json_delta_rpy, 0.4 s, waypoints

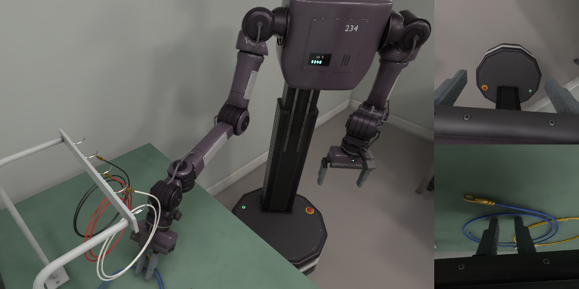R 622 -507 18, 59 -24 -77, 37 93 0, 22. L 357 47 119, 0 0 -100, 0 -100 0, 110. Camera 1001 -313 741, -79 -3 -61, -5 100 2

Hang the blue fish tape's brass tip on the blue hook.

{"right": {"position": {"x": -130.7, "y": 21.6, "z": 1.7}, "rotation": {"roll": 7.3, "pitch": 17.8, "yaw": 18.9}}, "left": {"position": {"x": 0.0, "y": -0.2, "z": 0.0}}}
